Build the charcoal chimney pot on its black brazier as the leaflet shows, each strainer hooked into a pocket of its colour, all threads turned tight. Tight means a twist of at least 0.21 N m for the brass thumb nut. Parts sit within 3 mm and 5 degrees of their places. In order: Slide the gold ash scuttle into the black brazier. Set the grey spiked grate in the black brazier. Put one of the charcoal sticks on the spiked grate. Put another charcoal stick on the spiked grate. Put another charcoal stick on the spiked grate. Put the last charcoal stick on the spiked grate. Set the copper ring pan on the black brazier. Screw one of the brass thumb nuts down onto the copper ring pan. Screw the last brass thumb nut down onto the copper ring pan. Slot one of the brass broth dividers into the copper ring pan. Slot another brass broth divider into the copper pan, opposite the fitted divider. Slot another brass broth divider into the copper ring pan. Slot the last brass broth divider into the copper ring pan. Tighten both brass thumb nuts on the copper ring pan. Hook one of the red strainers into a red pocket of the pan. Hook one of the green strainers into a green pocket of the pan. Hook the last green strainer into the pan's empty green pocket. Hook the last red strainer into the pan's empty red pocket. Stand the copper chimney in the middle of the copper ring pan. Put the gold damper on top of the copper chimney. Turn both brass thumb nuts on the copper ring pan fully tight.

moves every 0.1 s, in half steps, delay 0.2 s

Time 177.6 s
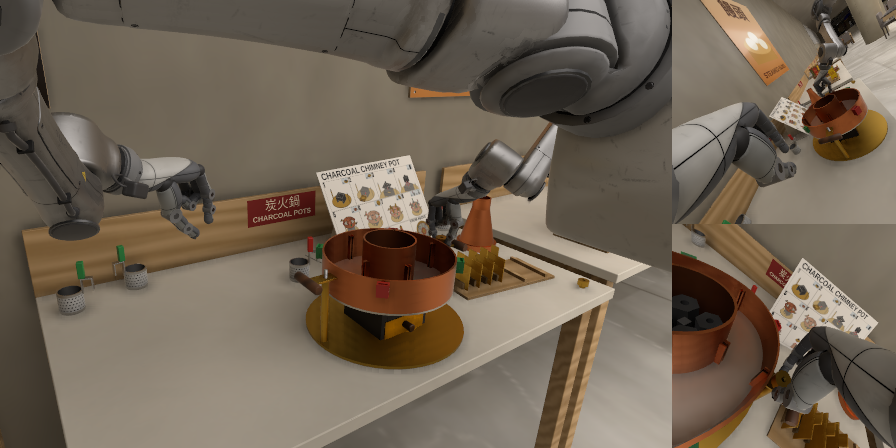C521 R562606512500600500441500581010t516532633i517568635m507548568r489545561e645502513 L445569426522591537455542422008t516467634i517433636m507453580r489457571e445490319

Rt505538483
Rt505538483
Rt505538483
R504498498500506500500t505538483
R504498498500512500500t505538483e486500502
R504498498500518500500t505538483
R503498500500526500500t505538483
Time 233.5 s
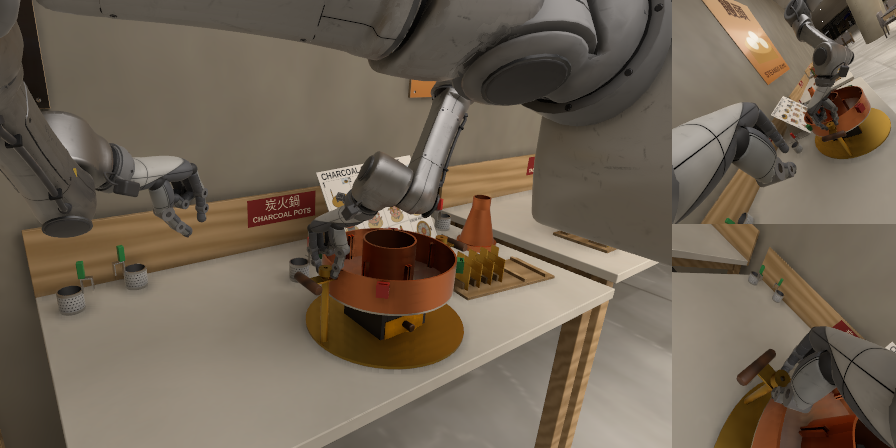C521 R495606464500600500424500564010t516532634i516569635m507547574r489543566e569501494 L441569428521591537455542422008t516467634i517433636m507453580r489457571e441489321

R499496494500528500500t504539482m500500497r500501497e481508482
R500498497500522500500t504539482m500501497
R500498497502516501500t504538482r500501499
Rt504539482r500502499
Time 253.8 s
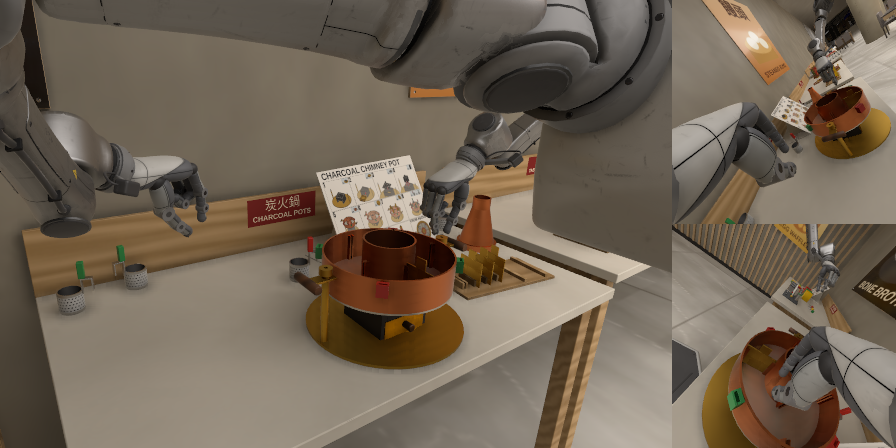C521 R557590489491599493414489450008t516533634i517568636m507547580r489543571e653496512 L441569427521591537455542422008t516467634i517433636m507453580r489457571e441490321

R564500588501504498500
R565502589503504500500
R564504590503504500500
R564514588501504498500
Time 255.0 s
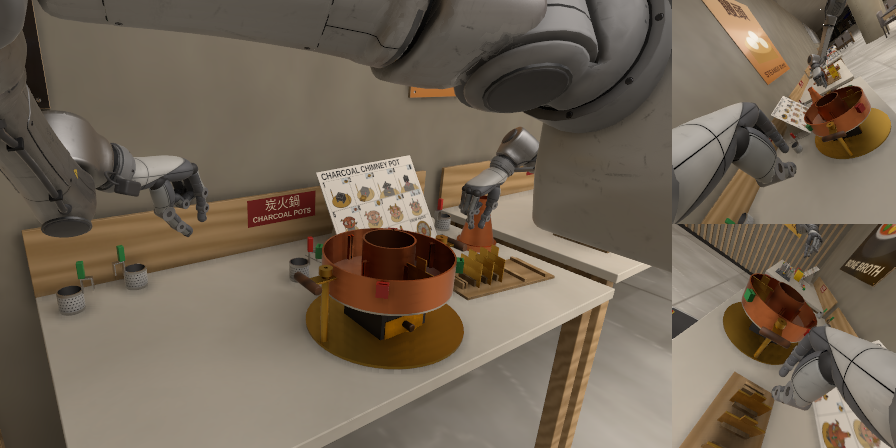C521 R590606538492600496410491456008t516533634i517568636m507547580r489543571e667510506 L441569428521591537455542422008t516467634i517433636m507453580r489457571e441490321

hold
R501500498
hold
hold
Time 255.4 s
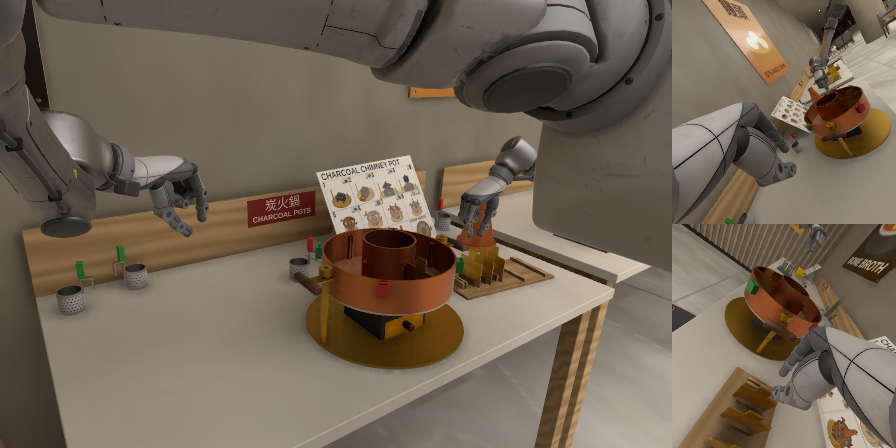C521 R591611539493600496410492456008t516533634i517568636m507547580r489543571e666513506 L441569428521591537455542422008t516467634i517433636m507453580r489457571e441490321

hold
hold
R500498497
hold
R500498497
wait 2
R501522498500502500500
R500544497
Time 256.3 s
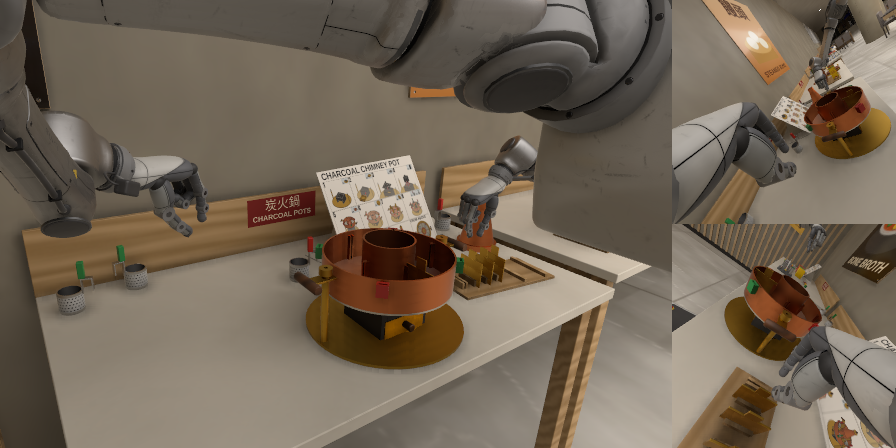C521 R590611538493600496410492456008t516533634i517568636m507547580r489543571e666513507 L441569428521591537455542422008t516467634i517433636m507453580r489457571e441490321

R500554497
R500552500
R498546499
R500536497
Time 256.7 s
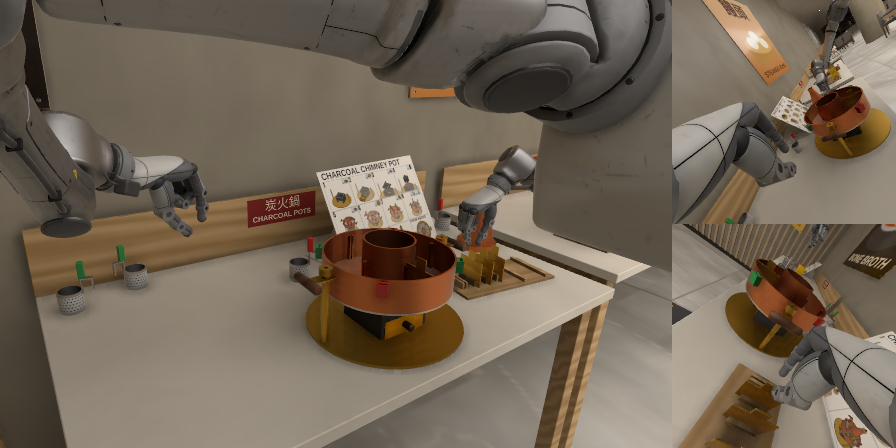C521 R590618538493600496410492457008t516533634i517568636m507547580r489543571e663518506 L441569428521591537455542422008t516467634i517433636m507453580r489457571e441490321

R501518498
R502504497
hold
R501498498
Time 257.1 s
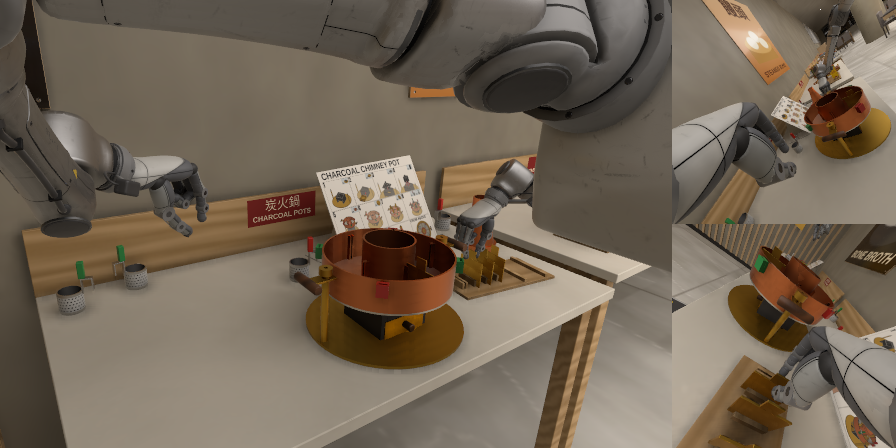C521 R590626538493600496410492457008t516533634i517568636m507547580r489543571e661525506 L441569428521591537455542422008t516467634i517433636m507453580r489457571e441490321

Rt500503500i500498500
Rt501506500i500494500
hold
Rt501505500i501494500
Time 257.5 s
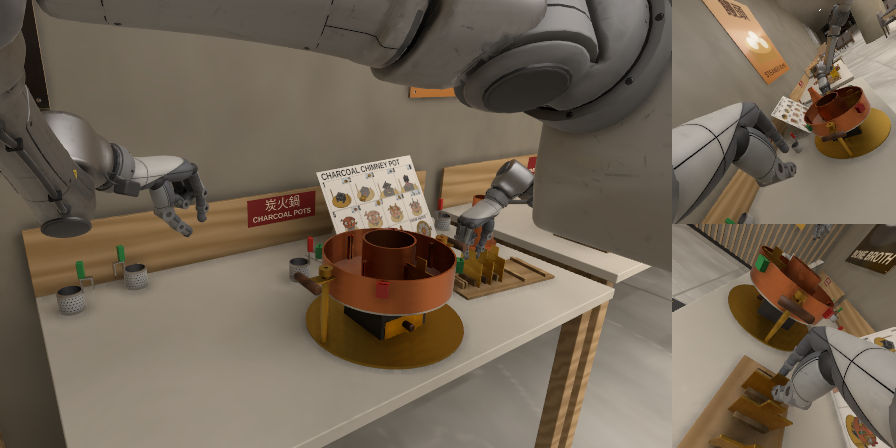C521 R590626538493600496410492457007t516534634i517567636m507547580r489543571e661525506 L441569428521591537455542422008t516467634i517433636m507453580r489457571e441490321

Rt501505500i501494500
Rt501505500i501494500
Rt501505500i501495500
Rt500506498i501492497
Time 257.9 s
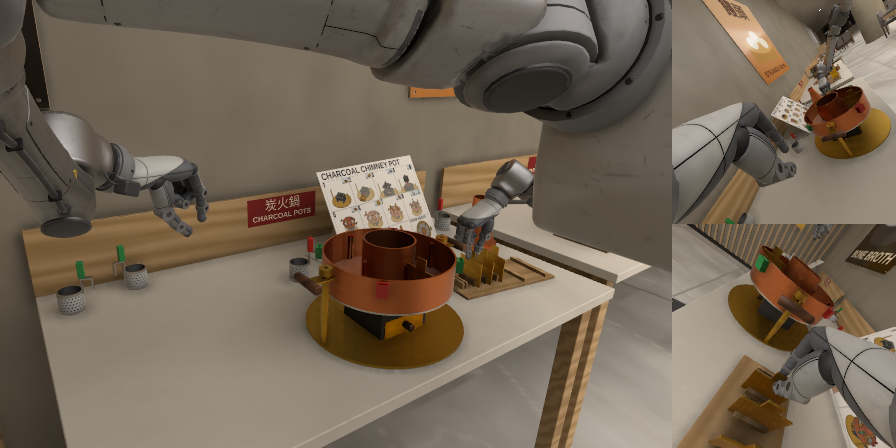C521 R590626538493600496410492457000t517541635i518559636m507547580r489543571e661525506 L441569428521591537455542422008t516467634i517433636m507453580r489457571e441490321

Rt502521491i504477490m500500498r500500497
Rt504534482i507465480m500500496
R501494498t505539478i508463477r500500497
R501472498t505538479i508462477m500500497r500500497
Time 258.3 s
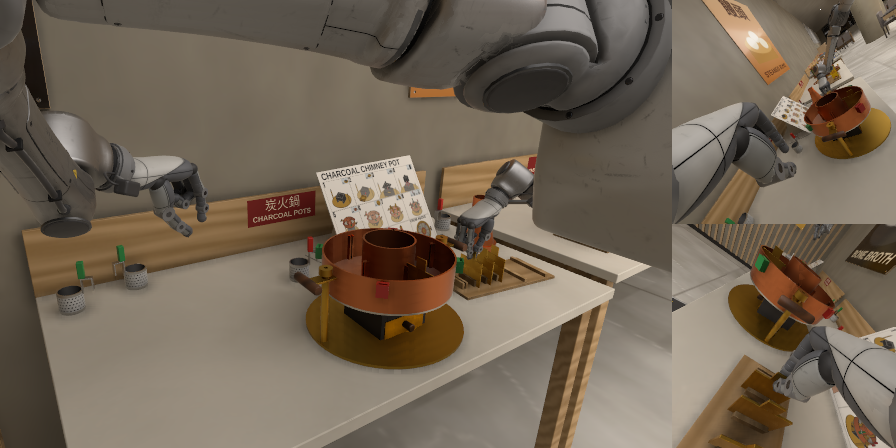C521 R590626538493600496410492457000t517543634i518557636m507547579r489543570e661525506 L441569428521591537455542422008t516467634i517433636m507453580r489457571e441490321

R500446497t505537479m500500497r500500497
R495420496500498500500t504537479i508462476m500500497r500500497
R486402495t504537479m500500497r500500497
R473392489500496500500t504537479m500500497r500501497
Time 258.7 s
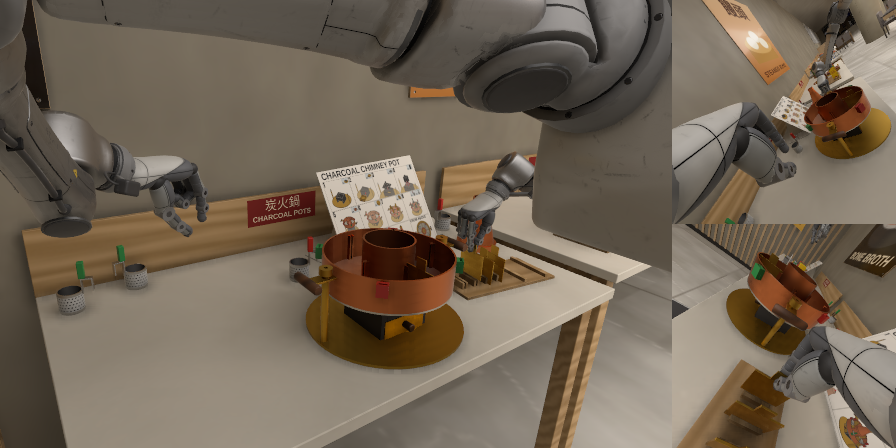C521 R590619538493600497410492457000t518545634i518557636m507547574r489543566e663520506 L441569428521591537455542422008t516467634i517433636m507453580r489457571e441490321

R458394482t504537479m500500497r500501497
R444402477497496500500t504537479m500500497
R434408474497494500500t504537479m500501497r500501498
R422418470499494502500t504537479e459454516 Le498504506
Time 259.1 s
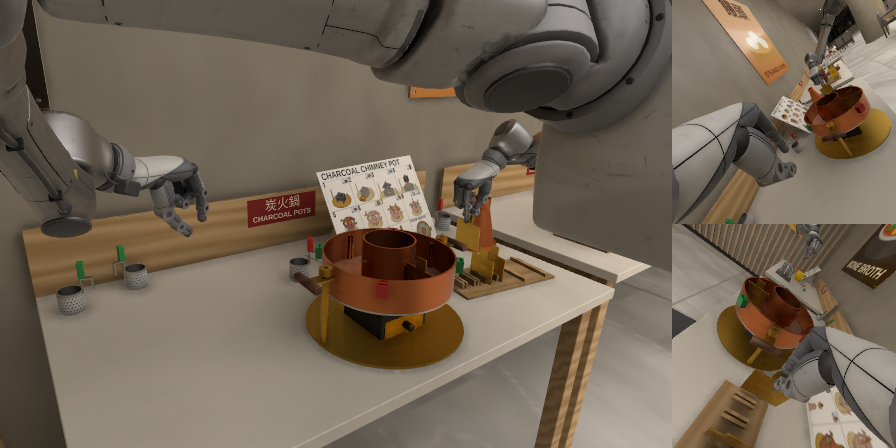C521 R583598536493600497411493455000t518544634i518557636m507547571r489544562e665506507 L441569428521591537455542422008t516467634i517433636m507453580r489457571e441490321

R416428468500496500500t504537479r500501499
R409438464500496500500t504537479m500501499r499502499
R407446463499494502500t504537479
R401456461t504537479
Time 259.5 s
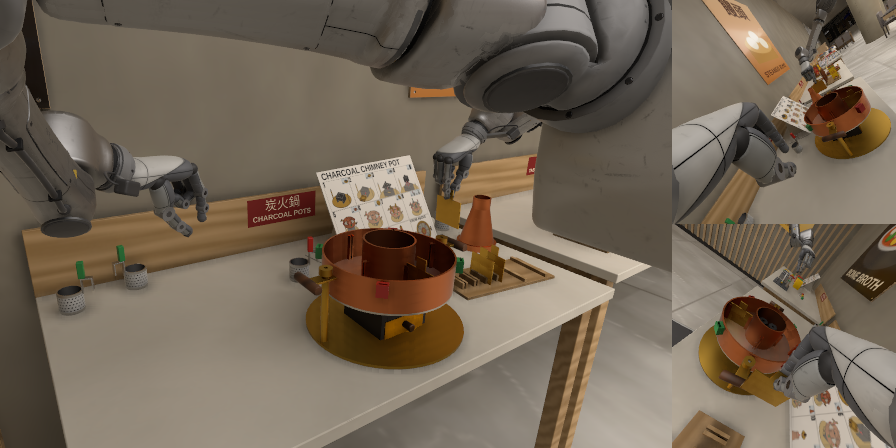C521 R566581530493600496413493452000t518544634i518557636m507548568r489545561e659496510 L441569428521591537455542422008t516467634i517433636m507453580r489457571e441490321

R400464460499496502500t504537479
R398474459500494500500t504537479
R397482460t504537479
R394488458499496502500t504537479
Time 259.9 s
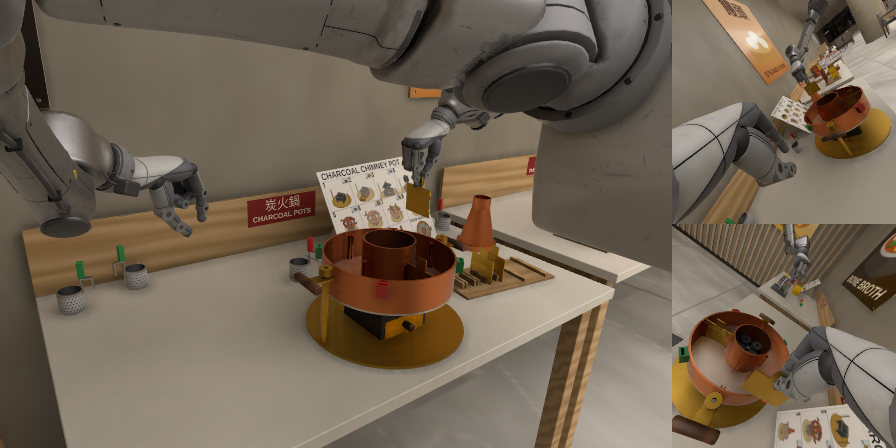C521 R545573521493600495415492449000t518545634i518557636m507549567r488547560e645492514 L441569428521591537455542422008t516467634i517433636m507453580r489457571e441490321

R396494457500496503500t504537480
R405504462502496501500t504537480
R421518469502496501500t504537479
R452532480t504537479
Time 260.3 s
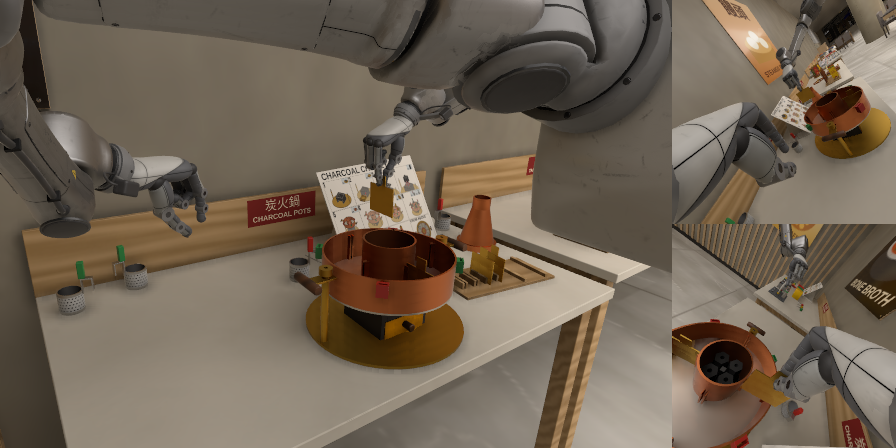C521 R522572513494600495416492446000t518544634i518557636m507549567r488547560e625492515 L441569427521591537455542422008t516467634i517433636m507453580r489457571e441490321

R485544491t504537479
R504538498t504537479
R508526499t504537480
R504512501t504537480
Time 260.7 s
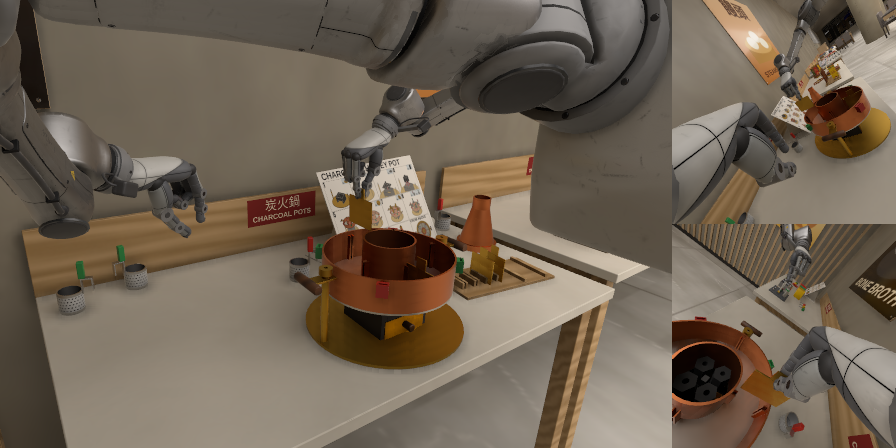C521 R512579509494600495417492445000t518544634i518557636m507549567r488547560e613498514 L441569427521591537455542422008t516467634i517433636m507453580r489457571e441490321

R503506500t504537480
Rt504537479
Rt504537480
Rt504537480
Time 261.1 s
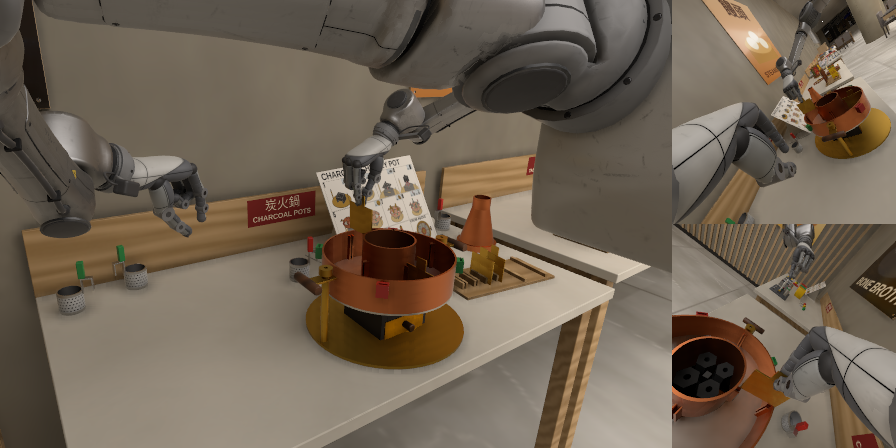C521 R513582509493600495417492445000t518544634i518557636m507549567r488547560e613501514 L441569427521591537455542422008t516467634i517433636m507453580r489457571e442490321

Rt504537480
Rt504537480
Rt504537480i508461476
Rt504537480
R506498499t504537480
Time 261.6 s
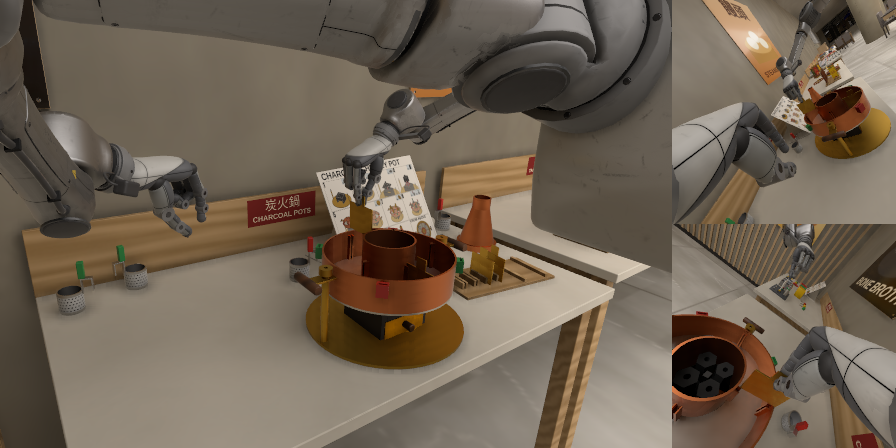C521 R513582509493600495417492445000t518545634i518557636m507549567r488547560e613501514 L441569427521591537455542422008t516467634i517433636m507453580r489457571e441490321

Rt504537480
Rt504536480
Rt504536480
Rt504537480
R504500498499500502500t504537480
R507502498496502505500t504537480
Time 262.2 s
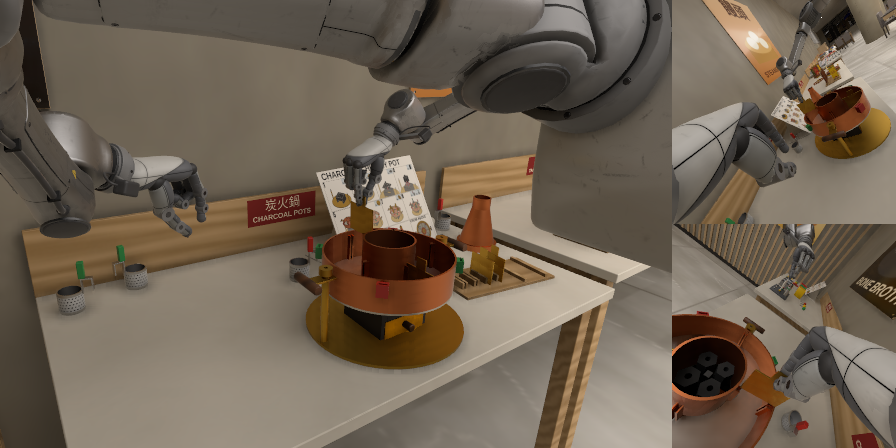C521 R513582509493600495417492445000t518544634i518557636m507549567r488547560e614501514 L441569427521591537455542422008t516467634i517433636m507453580r489457571e441490321

R508506499494502505500t504536480
R506506499t504536480
R504508498498500503500t504536480
R504508498t504537480
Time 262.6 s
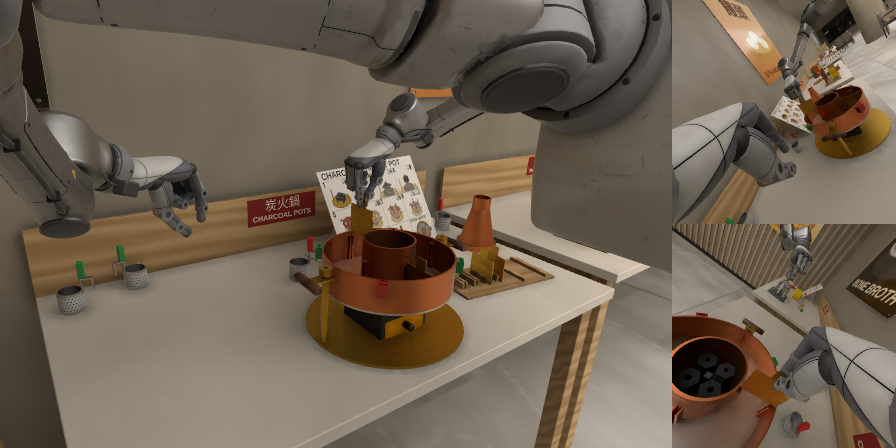C521 R514584509491599492417488446000t518544634i518557636m507549567r488547560e615503514 L441569427521591537455542422008t516467634i517433636m507453580r489457571e441490321

R504508498t504536480
R504508498t504536480
R503508500t504536480
R503508500t504536480
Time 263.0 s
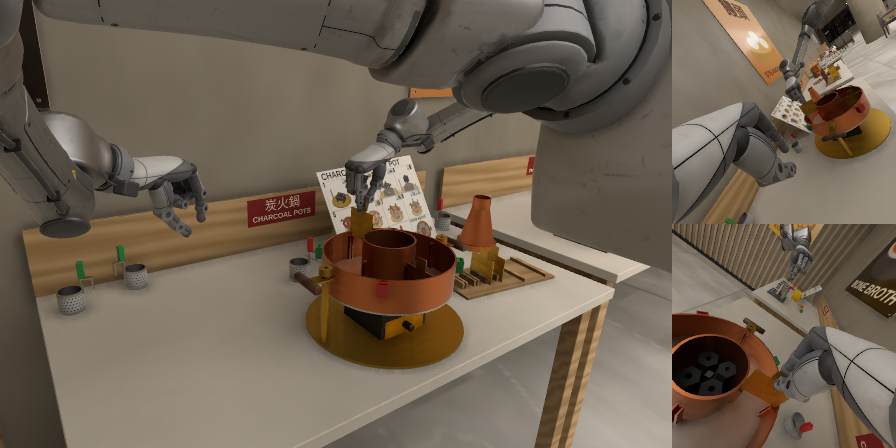C521 R514586509490599492417487446000t518544634i518557636m507549567r488547560e616506514 L441569427521591537455542422008t516467634i517433636m507453580r489457571e441490321

R504506498t504536480
R504506498t504536480
R504504498t504536480
R503502500t504536480
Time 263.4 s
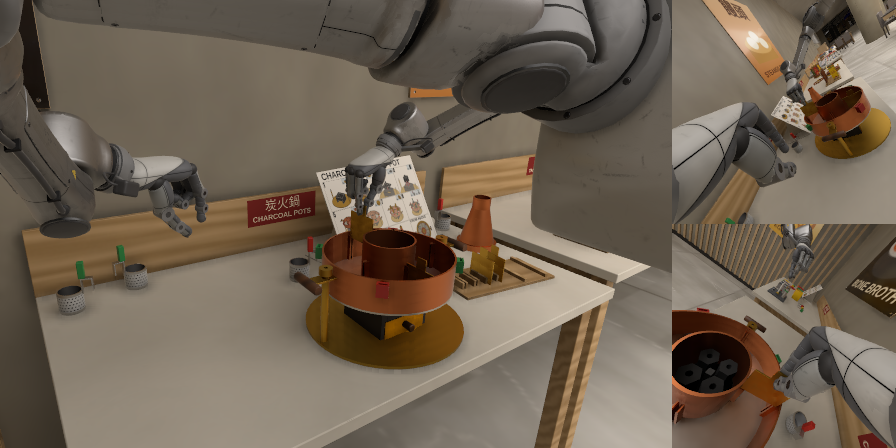C521 R514588509490599492417487446000t518544634i518557636m507549567r488547560e616507514 L441569427521591537455542422008t516467634i517433636m507453580r489457571e441490321

Rt504536480
Rt504536480
Rt504536480
Rt504536480
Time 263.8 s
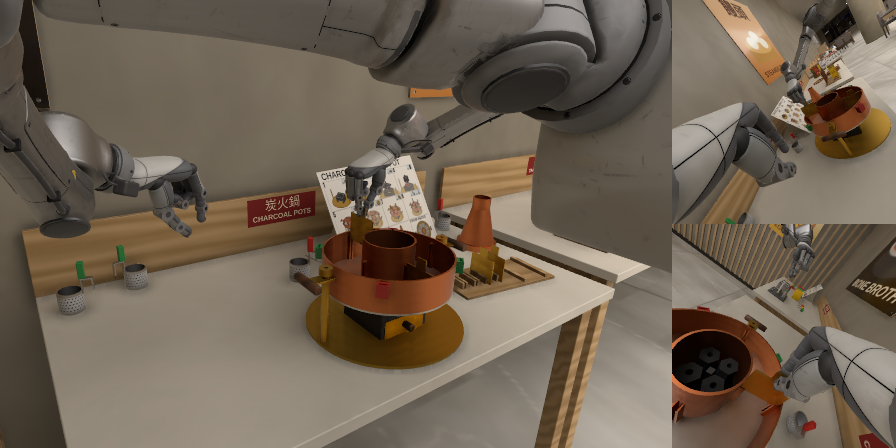C521 R514589509490599492417487446000t518544634i518557636m507549567r488547560e615508514 L441569427521591537455542422008t516467634i517433636m507453580r489457571e441490321

R504508498t504536480
R504524498t504536480
R504538498t504536480
R503544500t504536480
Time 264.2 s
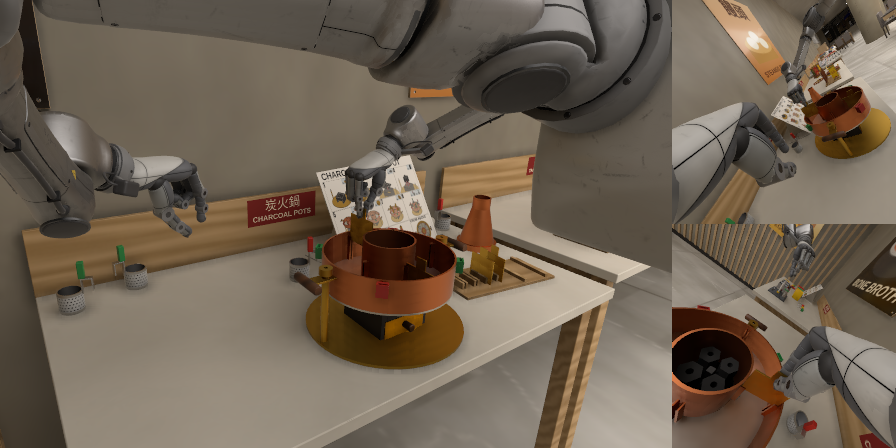C521 R514591509490599492417487446000t518544634i518557636m507549567r488547560e615509514 L441569427521591537455542422008t516467634i517433636m507453580r489457571e441490321

R503542500t504536480
R503532500t504536480
R504520498t504536480
Rt504536480
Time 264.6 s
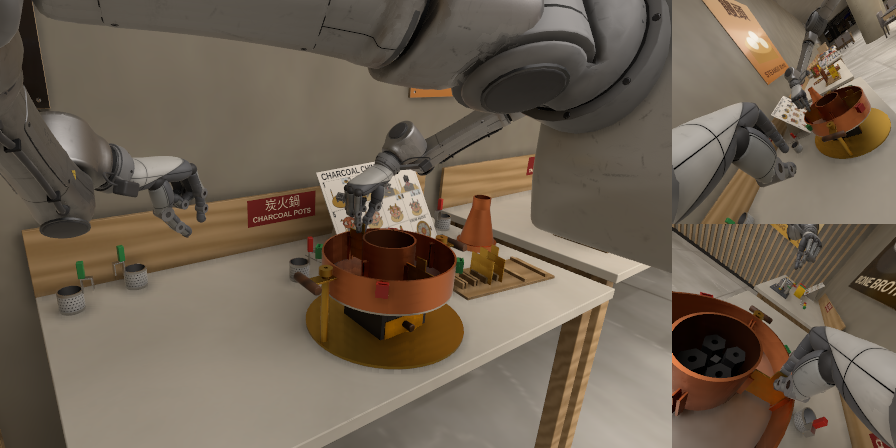C521 R514600509490599491417487446000t518544634i518557636m507549567r488547560e614516512 L441569427521591537455542422008t516467634i517433636m507453580r489457571e441490321

Rt504536480
Rt504536480
Rt504536480
R503498500t503528486i506469483
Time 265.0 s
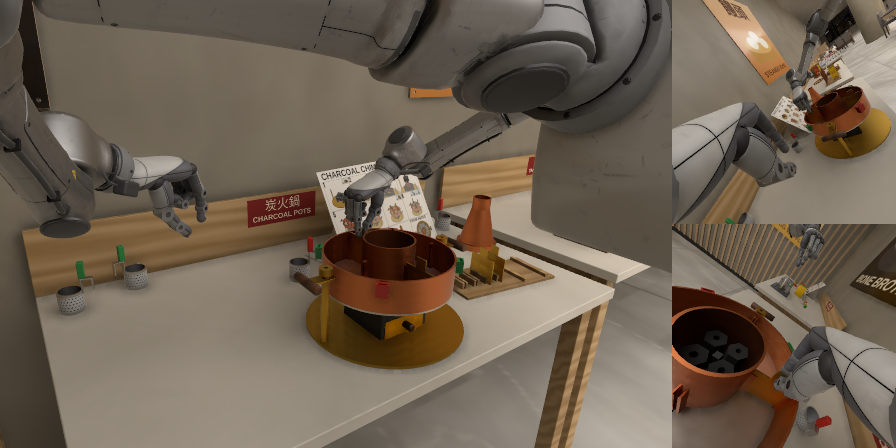C521 R514602509490599492417487446000t518545634i518557636m507549567r488547560e613518512 L441569427521591537455542422008t516467634i517433636m507453580r489457571e441490321

R503500500t501510497i502489496
R504502498t500499500i500501500
R504502498
Ri500501500
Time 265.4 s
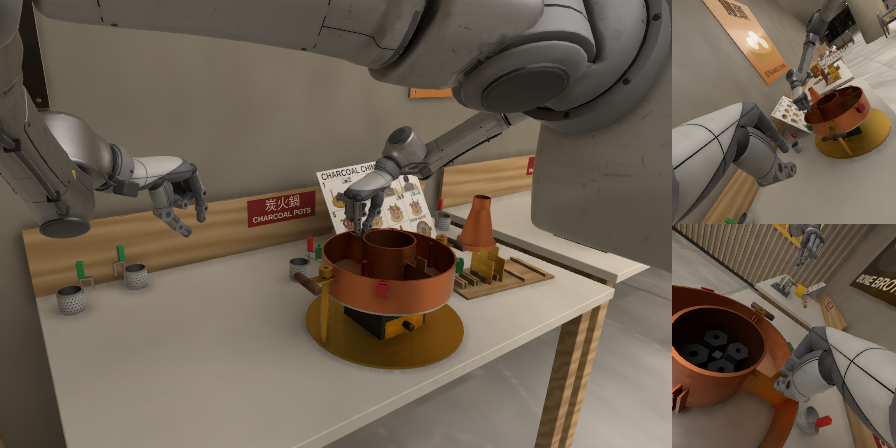C521 R514602509490599492417487446000t517543634i518557636m507549567r488547560e613518512 L441569427521591537455542422008t516467634i517433636m507453580r489457571e441490321

Rt500500499
R503494500t500498499i500502499
R503480500t499493500i499507499m500499503r500499503
R503466500t498492500i498508498m500499505r501497507
R503460500t499495501i498506500m500499509r501497507
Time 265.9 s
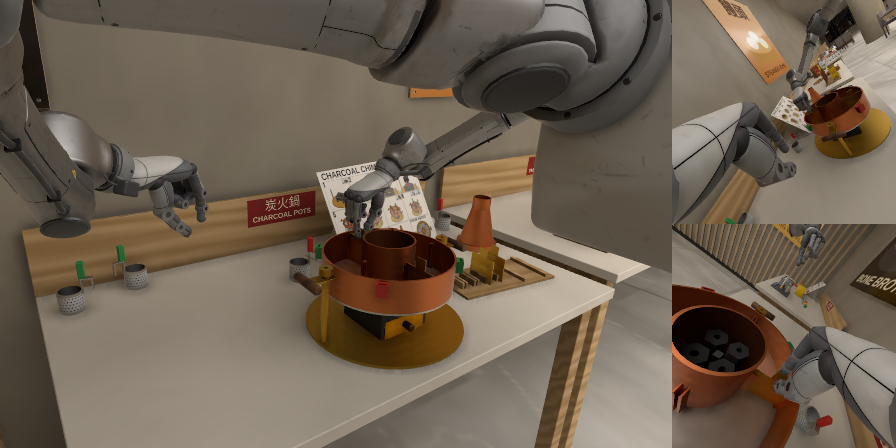C521 R514602509490599492417487446000t517542634i518560636m507549567r488547560e613518512 L441569427521591537455542422008t516467634i517433636m507453580r489457571e441490321

R503464500i500502501m500500505r500498507
R504476498i500499501m499501504
R503486500m499500502r500500503
R503492500m500500502
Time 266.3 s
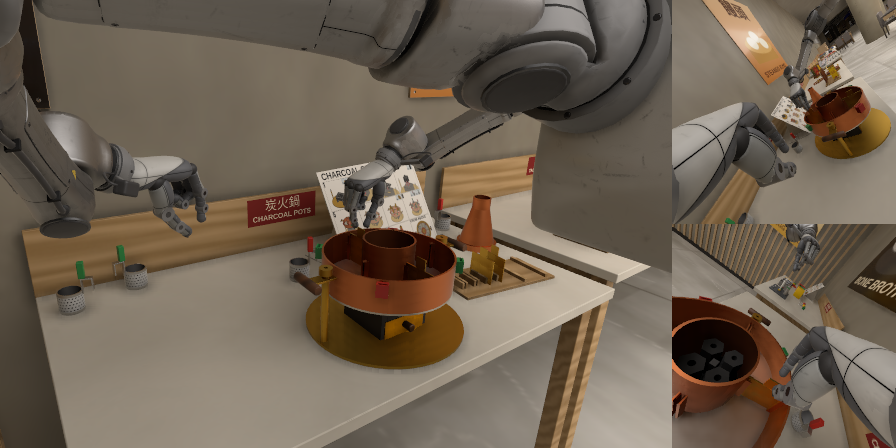C521 R514595509490599492417487446007t516535634i517567635m507547575r489544568e614513513 L441569427521591537455542422008t516467634i517433636m507453580r489457571e441490321

R503494500m500500502r500500501
Rm500500502
Rm500500502
hold
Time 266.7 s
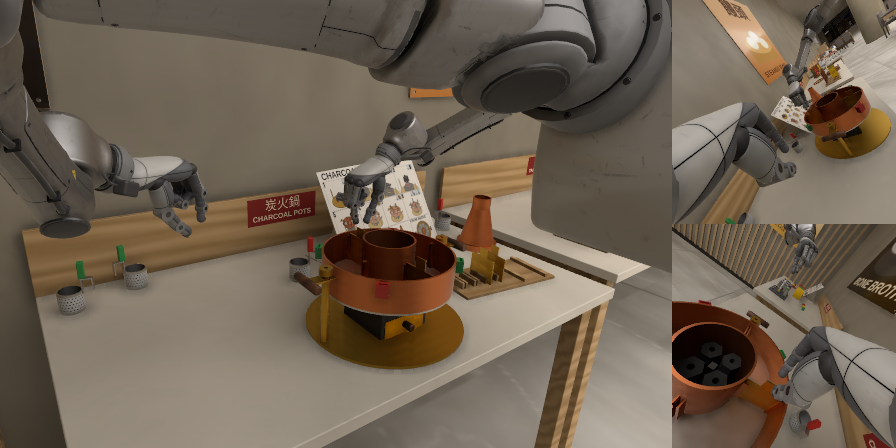C521 R514593509490599492417487446006t516535634i517566636m507548578r489544571e615511513 L441569427521591537455542422008t516467634i517433636m507453580r489457571e441490321

Rm500499501
R506496499t500499500i500502500
R521488506500502500500
R542480515
R570482524501502498500t500499500
R591490533501504498500
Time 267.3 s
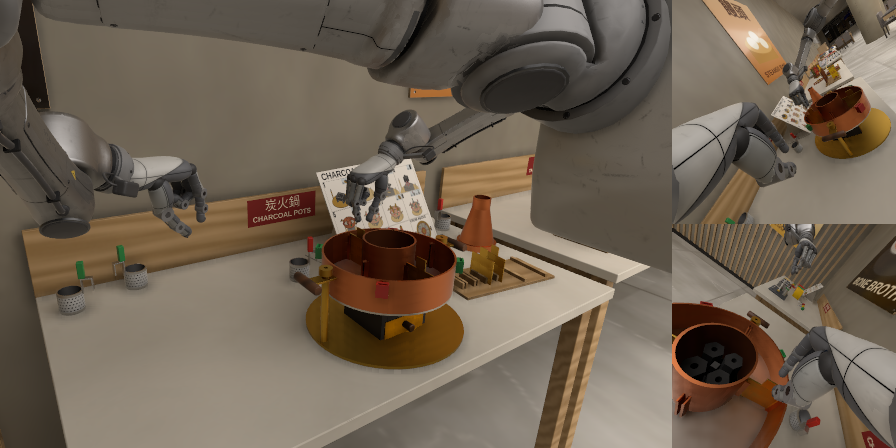C521 R516592510490599492417487446007t516534634i517567635m507547580r489544571e616510513 L441569427521591537455543422008t516467634i517433636m507453580r489457571e441490321

R600496537
R602498539500504500500
R600498537501504498500
R600500537500504497500
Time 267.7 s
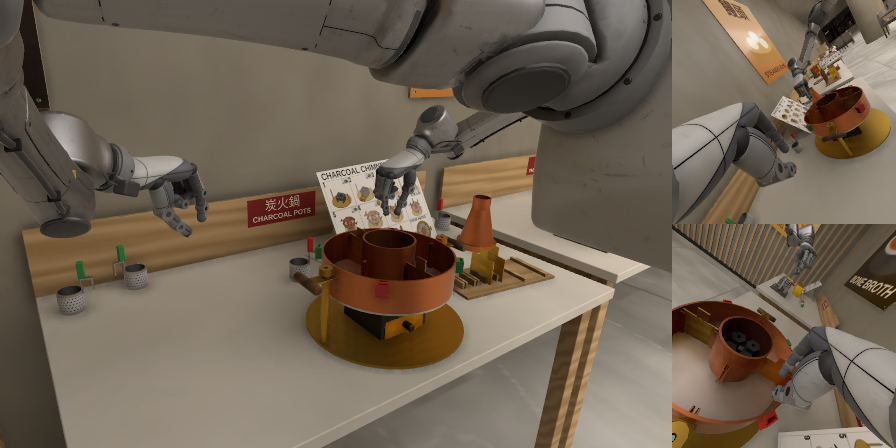C521 R535590517490599493415488448008t516533634i517567635m507547580r489544571e632507515 L441569427521591537455542422008t516467634i517433636m507453580r489457571e441490321

R600500537
R600500537501504498500
R603498537501504498500e558484487
R601498536501504498500e554486486
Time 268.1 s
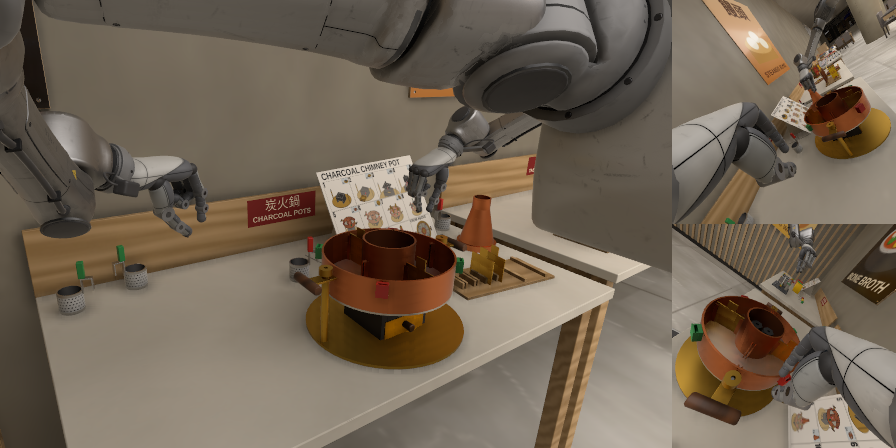C521 R555590526491599494414489451008t516533634i517567635m507547580r489544571e648505513 L441569427521591537455543422008t516467634i517433636m507453580r489457571e441490321

R600502537500504497500
R599508536500504497500
R597516538501504498500
R594532535501504498500
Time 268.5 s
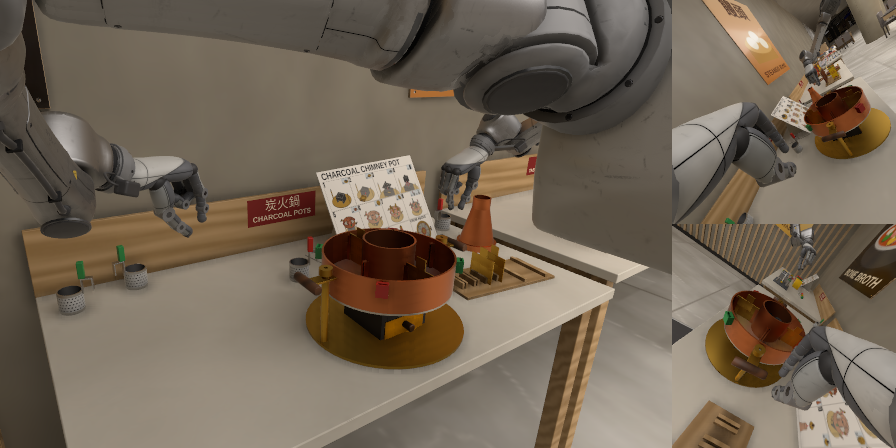C521 R577590534492600495412490453008t516533634i517567635m507547580r489544571e662502509 L441569427521591537455542422008t516467634i517433636m507453580r489457571e441491321

R583550530501504498500
R570564524
R543566516501502498500
R519556505501502498500
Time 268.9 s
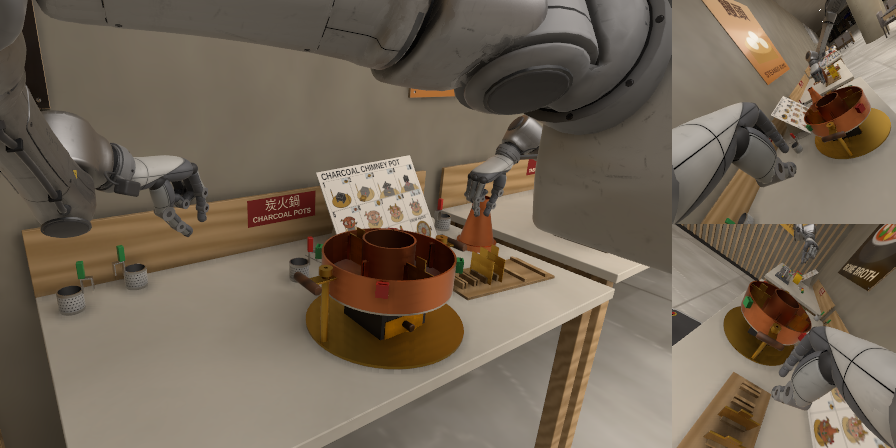C521 R595599541492600495411491456008t516533634i517567635m507547580r489544571e670505505 L442569427521591537455542422008t516467634i517433636m507453580r489457571e441491321

R506540499
R502522497
R501510498
hold
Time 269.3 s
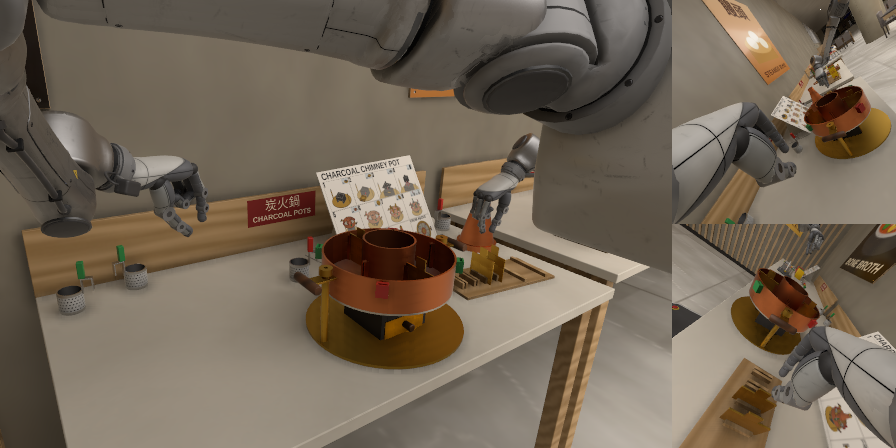C521 R600610543492600496410491457008t516533634i517567635m507547580r489544571e669513505 L441569428521591537455542422008t516467634i517433636m507453580r489457571e441491321

R500500497
hold
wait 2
R501498498
hold
